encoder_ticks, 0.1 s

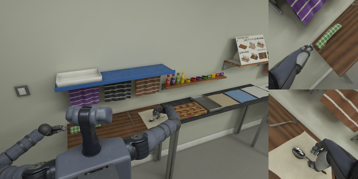R joints 70 69 -86 46 141 -37 -60, 604 -636 890, 24 3 -97, 96 13 24, 27, tips 15 26 125, 21 67 126, 5 67 125, -13 68 121, -27 70 109. L joints 63 54 -63 116 48 -70 46, 556 193 963, 8 -2 -100, -97 23 -9, 30, tips 56 -104 74, 27 -143 97, 4 -153 102, -18 -145 97, -40 -123 85. Torso joints 683. Base. Camera -493 20 1816, 83 -33 -45, -38 -93 -1
2841,2839,1065,2566,3647,1629,1362,27,15,26,125,21,67,126,5,67,125,-13,68,121,-27,70,109,2763,2662,1329,3367,2596,1247,2577,30,56,-104,74,27,-143,97,4,-153,102,-18,-145,97,-40,-123,85,683,0,0,2048

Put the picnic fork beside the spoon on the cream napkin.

2863,2854,1059,2590,3619,1624,1392,26,15,27,125,21,67,126,5,68,125,-13,68,121,-27,70,109,2764,2661,1329,3367,2596,1246,2577,30,56,-104,74,27,-143,98,4,-153,102,-17,-145,98,-40,-122,85,683,0,0,2048
